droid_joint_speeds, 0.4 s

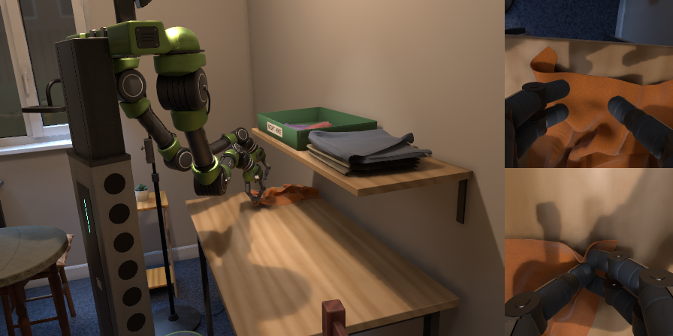R joints -42 23 76 -41 -76 -117, 560 99 47, 10 -4 -99, -94 32 -10, 0, tips 0 -3 146, 12 6 147, -12 2 146. L joints 8 26 75 24 -63 146, 705 260 73, 8 -4 -100, 92 -39 9, 33, tips 0 25 145, 12 -25 146, -12 -25 146. Torso joints 598. Base. Camera -491 -1297 670, 57 77 -27, 79 -61 -6

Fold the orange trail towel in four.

[0.00, 0.00, 0.00, 0.00, 0.00, 0.00, 1.00, 0.000, 0.000, 0.000, 0.000, 0.000, 0.000, 0.000, 0.000, 0.000, -0.10, 0.21, -0.52, -0.06, 0.19, -0.04, 0.74, 0.000, 0.000, 0.000, 0.000, 0.000, 0.000, 0.000, 0.000, 0.000, 0.000, 0.000, 0.000, 0.000]
